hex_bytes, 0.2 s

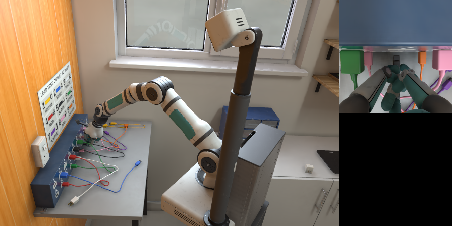R -409 900 1250, -43 90 9, 73 29 62, 17, tips 0 24 109, -23 9 81, 13 11 147, 4 -7 128, -10 -5 143. Base. Camera 944, 3 48 88, 100 -5 0

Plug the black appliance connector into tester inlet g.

81A7DA81B7F07FA811E86800800800800800800800800800800800800800800800800800800
